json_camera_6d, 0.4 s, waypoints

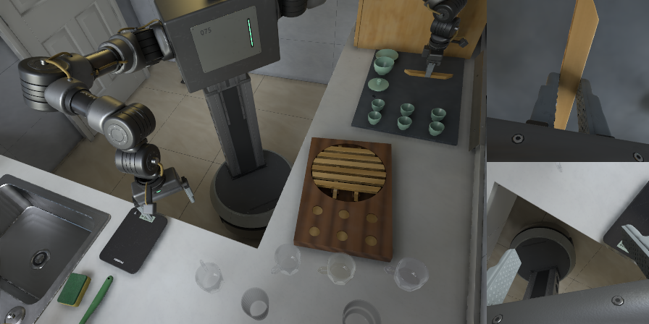R -197 119 862, 16 61 78, -92 37 -10, 110. L 770 -374 1331, 16 61 78, -39 76 -51, 20. Base. Camera 1010, -16 -61 -78
{"right": {"position": [-0.197, 0.119, 0.862], "rotation": [0.350, 0.704, -0.618, -0.923, 0.370, -0.101], "gripper": 0.110}, "left": {"position": [0.770, -0.374, 1.331], "rotation": [0.905, 0.224, -0.363, -0.394, 0.764, -0.511], "gripper": 0.020}, "base": [0.000, 0.000, 0.000]}

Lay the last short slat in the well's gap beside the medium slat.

{"right": {"position": [-0.197, 0.119, 0.862], "rotation": [0.350, 0.704, -0.618, -0.923, 0.371, -0.100], "gripper": 0.110}, "left": {"position": [0.674, -0.279, 1.263], "rotation": [0.918, 0.202, -0.342, -0.364, 0.770, -0.524], "gripper": 0.016}, "base": [0.000, 0.000, 0.000]}
